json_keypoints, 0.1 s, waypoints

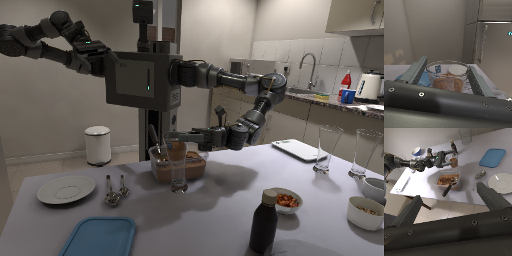R 375 23 362, 24 85 -47, 92 -36 -17, 110. L 520 392 179, 69 -72 9, -69 -68 -23, 81. Camera 1111 634 404, -91 -30 -29, -33 94 6
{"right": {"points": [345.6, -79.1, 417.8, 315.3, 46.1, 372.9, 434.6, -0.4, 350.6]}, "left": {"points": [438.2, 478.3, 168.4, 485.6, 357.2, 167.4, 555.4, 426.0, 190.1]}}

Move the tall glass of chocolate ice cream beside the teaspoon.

{"right": {"points": [346.1, -79.0, 417.9, 315.8, 46.2, 372.9, 435.1, -0.4, 350.6]}, "left": {"points": [429.4, 484.2, 167.4, 482.2, 367.3, 163.6, 544.1, 430.0, 186.6]}}
